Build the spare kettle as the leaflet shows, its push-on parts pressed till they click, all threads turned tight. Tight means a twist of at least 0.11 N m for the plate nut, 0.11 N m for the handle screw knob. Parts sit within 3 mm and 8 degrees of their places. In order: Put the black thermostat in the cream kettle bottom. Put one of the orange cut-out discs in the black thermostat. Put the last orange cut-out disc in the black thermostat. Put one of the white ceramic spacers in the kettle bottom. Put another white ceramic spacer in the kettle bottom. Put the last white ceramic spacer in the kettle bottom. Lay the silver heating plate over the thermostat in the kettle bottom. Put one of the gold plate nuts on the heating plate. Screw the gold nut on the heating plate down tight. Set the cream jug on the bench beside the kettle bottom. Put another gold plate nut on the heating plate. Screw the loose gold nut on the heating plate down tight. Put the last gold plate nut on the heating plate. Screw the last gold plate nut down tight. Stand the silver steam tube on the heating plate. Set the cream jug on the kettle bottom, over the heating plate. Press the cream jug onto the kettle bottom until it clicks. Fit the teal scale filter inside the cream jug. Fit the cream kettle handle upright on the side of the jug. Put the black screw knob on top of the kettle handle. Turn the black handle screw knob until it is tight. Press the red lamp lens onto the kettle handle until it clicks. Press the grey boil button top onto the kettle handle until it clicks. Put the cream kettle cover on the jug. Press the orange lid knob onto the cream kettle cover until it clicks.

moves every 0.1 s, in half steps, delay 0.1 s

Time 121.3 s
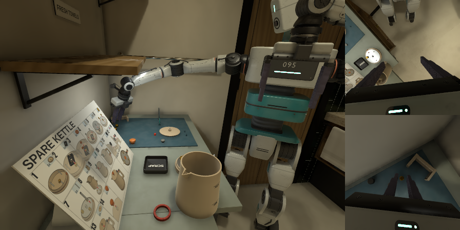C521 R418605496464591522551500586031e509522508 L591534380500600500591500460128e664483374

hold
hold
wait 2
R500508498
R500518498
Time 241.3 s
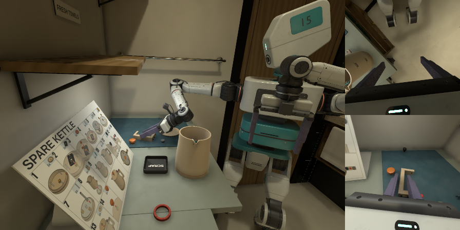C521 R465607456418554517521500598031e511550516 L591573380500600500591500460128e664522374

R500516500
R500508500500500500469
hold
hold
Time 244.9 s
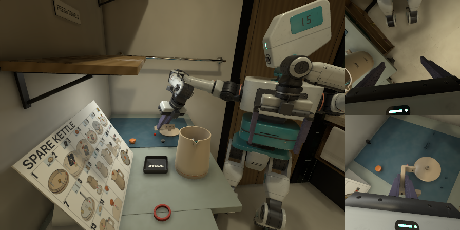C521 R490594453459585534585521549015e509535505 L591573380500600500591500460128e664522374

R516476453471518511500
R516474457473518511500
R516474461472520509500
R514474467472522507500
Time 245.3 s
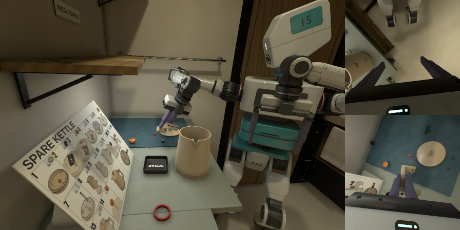C521 R493588443455587521587538530015e509531502 L591573380500600500591500460128e664522374

R513474473472522505500
R511474479474522505500
R509476482474524505500
R507476486476526503500
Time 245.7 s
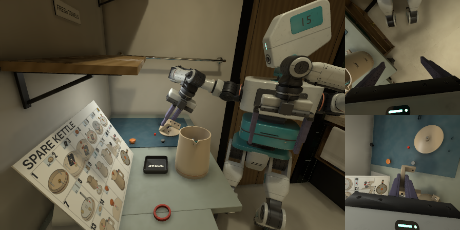C521 R496583437453588511588546507015e509530502 L591573380500600500591500460128e664522374

R505476488476526503500e504490504
R505478488476526505500
R507482488478526505500
R505484488478528503500
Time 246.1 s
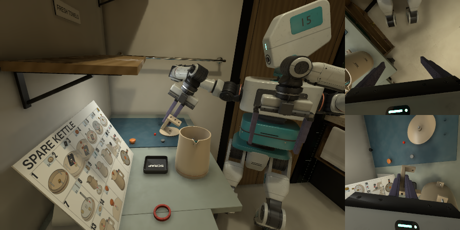C521 R497578433452587504585548480015e510529503 L591573380500600500591500460128e664522374

R505488488478528503500
R507492486478528503500
R507496484480528503500
R507500486482530501500
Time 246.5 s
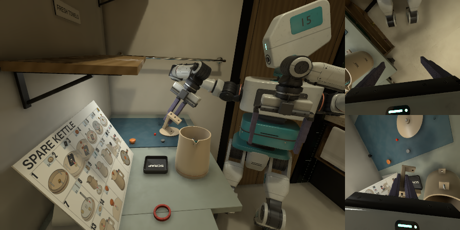C521 R499575431450586500577545455015e510527501 L591573380500600500591500460128e664522374

R507506488482530501500
R508508490482530501500
R506510496484532501500e502490490
R504512502484532499500e502494496
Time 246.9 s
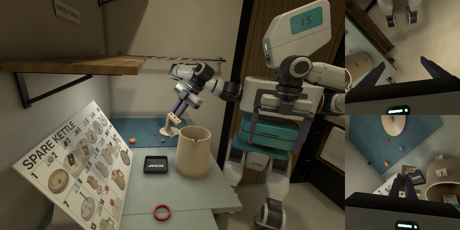C521 R500576428449586500564538433015e510526498 L591573380500600500591500460128e664522374

R504512506486532499500
R503512512488534499500
R501510516488534499500
R501508520488532497500
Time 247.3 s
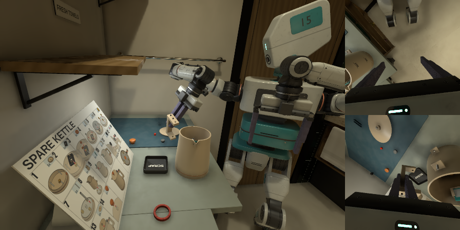C521 R501578429450586504545530416015e510525497 L591573380500600500591500460128e664522374

R503508524488532497500
R505510524488534499500
R509508522488534499500
R515506519488534499500
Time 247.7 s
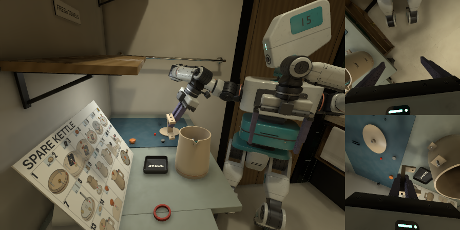C521 R502580434453588508522520405015e510528499 L591573380500600500591500460128e664522374

R523506517488534501500
R536504508488530505500e503482488
R550500498488524507500e505470480
R558500491488516509500
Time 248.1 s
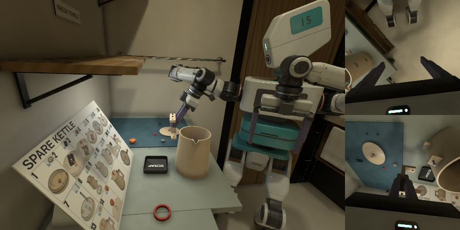C521 R507582437454588511498511401015e510527499 L591573380500600500591500460128e664522374

R559502487490510508500
R555504487494504506500
R549506488496500504500
R542506490496498502500
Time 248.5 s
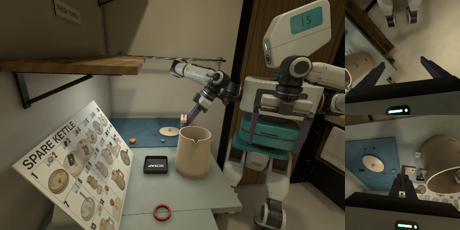C521 R518582435449586509489504401015e512520490 L591573380500600500591500460128e664522374

R534506492496498502500
R526506495496498502500
R520504497e507486488
R514504499498498500500e506488494
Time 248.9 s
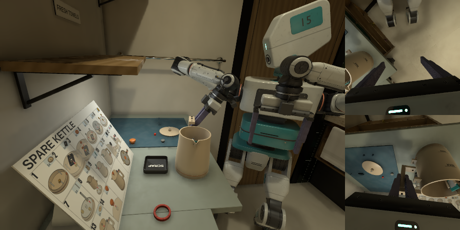C521 R527583433447584506490501400015e513516484 L591573380500600500591500460128e664522374

R510502500
hold
hold
hold
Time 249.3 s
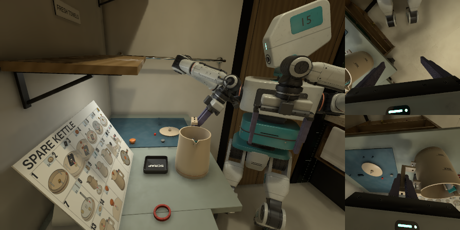C521 R529584433446584505491500400015e514515483 L591573380500600500591500460128e664522374

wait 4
R502502500
R502506500500498502500
R500512500
R500516500
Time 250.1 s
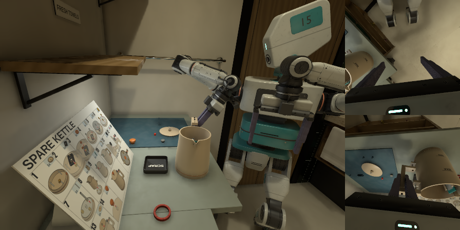C521 R530585433446584505491500400015e514515482 L591573380500600500591500460128e664522374

R500522502
R502526502
R500522500
R500516500
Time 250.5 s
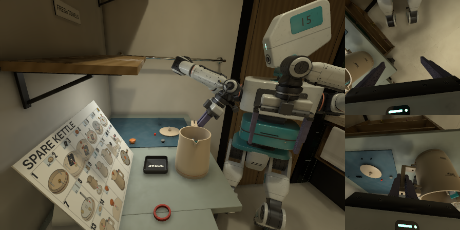C521 R529589433446584504492500400015e514516481 L591573380500600500591500460128e664522374

hold
hold
hold
R500500500500500500500
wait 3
R500500500500500500511
hold
hold
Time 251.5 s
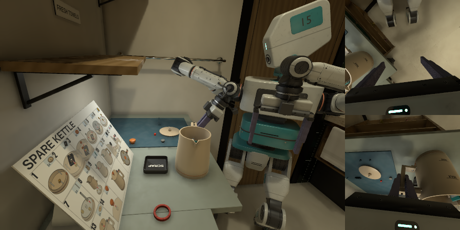C521 R529591433445584504492499400015e513517481 L591573380500600500591500460128e664522374

hold
hold
hold
R502498500
R506494500
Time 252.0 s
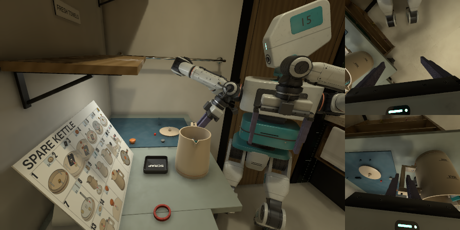C521 R529591433446584504492500400026e513517481 L591573380500600500591500460128e664522374

R510486498
R518474497
R524464499502500498500
R526462499
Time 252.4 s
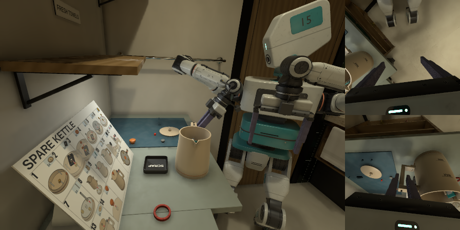C521 R533587433446584504492499400026e515515479 L591573380500600500591500460128e664522374

R520464499
R510468500e514474505
R498462500500498500510e511478519
R484444503500496500500e502490536
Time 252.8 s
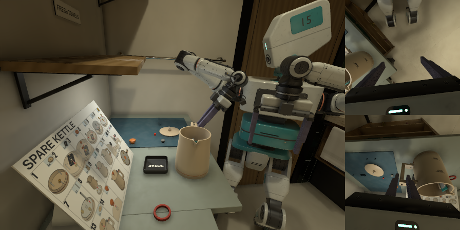C521 R536579432446584504492500400026e517510479 L591573380500600500591500460128e664522374

R466432508500494498500e493506552
R443434513500494498500e483522567
R423444520500494498500
R413452522500494498500e483544569
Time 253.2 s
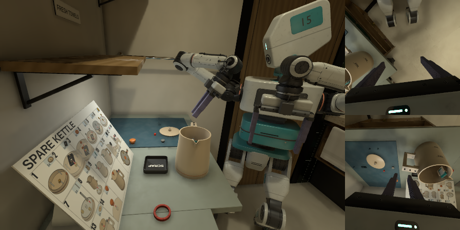C521 R527565434448585502497500400036e516511490 L591573380500600500591500460128e664522374

R409460522500494500500e493534566
R405470525500494500500e497534564
R401484525500494500500e497542554
R399502525502494500500e492554544
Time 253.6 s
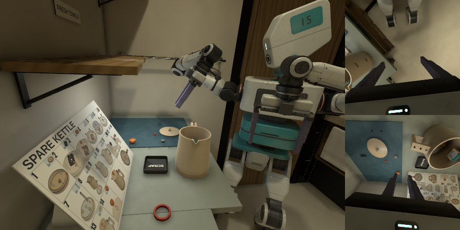C521 R507557440450587499501499400036e513520505 L591573380500600500591500460128e664522374

R401516525502496502500e490564535
R405530525500496502500e489576527
R409540524500496502500e491582522
R411550524500496502500e497578520
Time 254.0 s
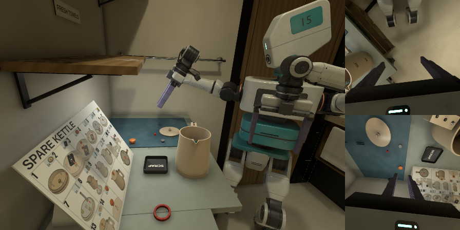C521 R486562445451587497505500400036e511534514 L591573380500600500591500460128e664522374

R413556524e503570520
R415558524500498500500e507554522 Le500502500
R417560524502496500500e507538524
R413560526502496502500e509528522
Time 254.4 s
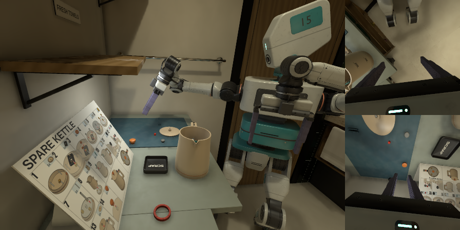C521 R468573450452588496508500400036e511549518 L591573380500600500591500460128e664522374

R413556524500496502500
R413552522498496500500
R411550522500494500500
R411548524500492500500
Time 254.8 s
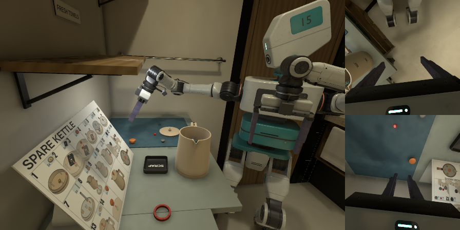C521 R449586456453588495511500401036e513553522 L591573380500600500591500460128e664522374

R409542522500490500500
R407538521500490498500
R405532521500490498500
R405528523500490498500
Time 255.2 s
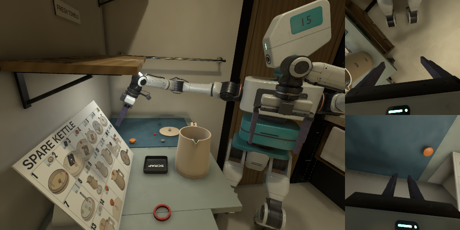C521 R429595462456590492518500402036e512550519 L591573380500600500591500460128e664522374

R409524520502490500500
R423522516502492500500
R444520511
R468522504500498502500
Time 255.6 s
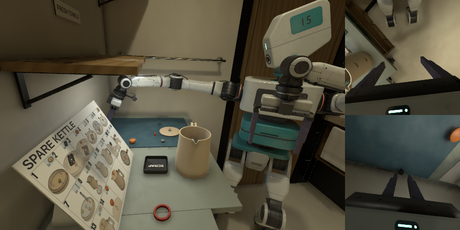C521 R412601466459591490524500403036e508542506 L591573380500600500591500460128e664522374

R486520499
hold
hold
hold
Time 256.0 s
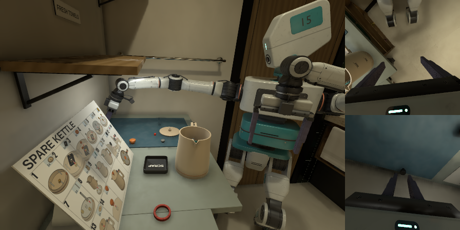C521 R409604467458590489525500403036e507542501 L591573380500600500591500460128e664522374

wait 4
R500508500
R500518500500498500500
R500526500
R500528500
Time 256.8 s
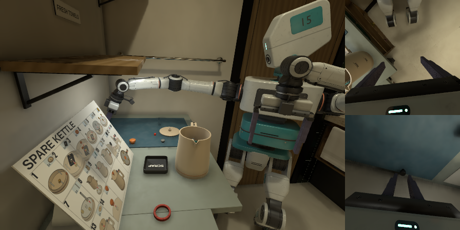C521 R409605467458590489525500403036e507543501 L591573380500600500591500460128e664522374

R500518498498500500500
R500508500
hold
hold
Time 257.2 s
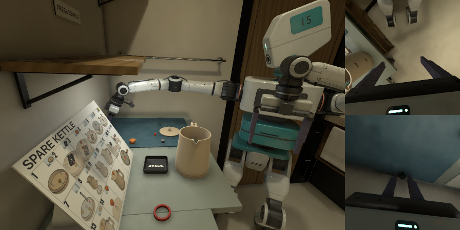C521 R409610467458590488526500403036e507544501 L591573380500600500591500460128e664522374

R500500498500500500464
hold
hold
hold
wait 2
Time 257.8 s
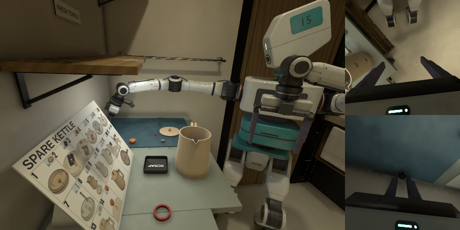C521 R409610467458590488526499403023e507544501 L591573380500600500591500460128e664522374

R500496500
R500486500500498500500
R504474502500496500500
R522468505500490500500
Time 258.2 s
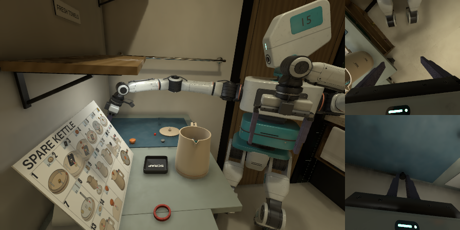C521 R409608466458590488526499404022e507544501 L591573380500600500591500460128e664522374

R547468510500480500500
R575472514500470500500
R595474517500466500500
R605472519500464498500
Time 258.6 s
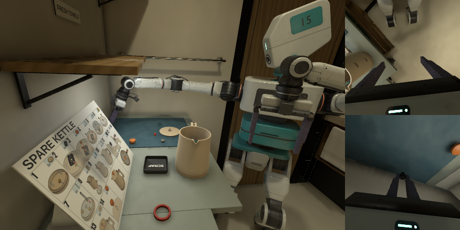C521 R418602468460590483540500408022e511548516 L591573380500600500591500460128e664522374

R607472519500462498500
R609472515500462498500
R611472509502462498500
R612472501502460496500e532534530
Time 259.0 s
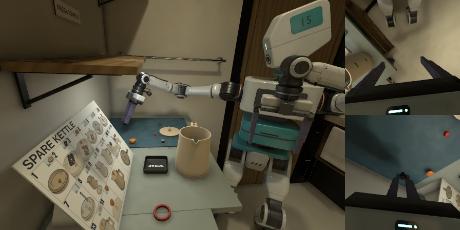C521 R441595472465589472563500422022e521562533 L591573380500600500591500460128e664522374

R612472495500460496500e527530523
R612470489500462496500e523526517
R611470483502462498500e519510517
R611468475500460498500e517486523
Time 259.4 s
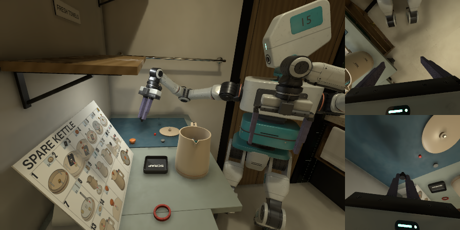C521 R465588471474590464582501443022e528570539 L591573380500600500591500460128e664522374

R609468471500460496500e515468527
R606468463500460496500e505466516
R604468453500462496500e494468504
R599468443500462498500e481466489
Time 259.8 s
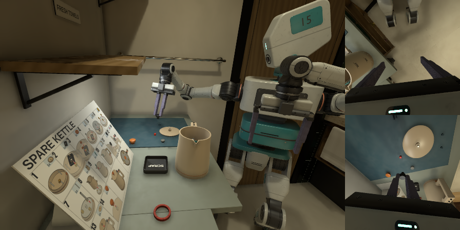C521 R488581465485590459595501468022e531565544 L591573380500600500591500460128e664522374

R593466435500460498500
R584466426500460496500
R578468418500460496500
R568470413500462498500
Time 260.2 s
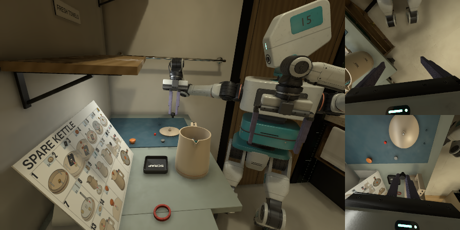C521 R508574452498590457600501496022e525559539 L591573380500600500591500460128e664522374

R562470411500462498500
R558470409498462498500
R554472413498464500500
R545482430498472500500
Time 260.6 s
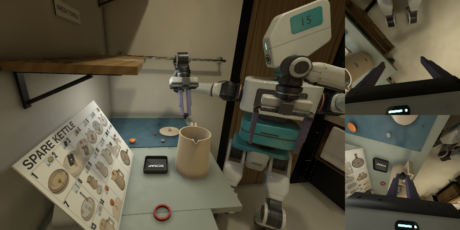C521 R522567433511590458597500525022e514548523 L591573380500600500591500460128e664522374

R534494448498478500500
R519510471498486500500
R505520488500492500500
R500516498
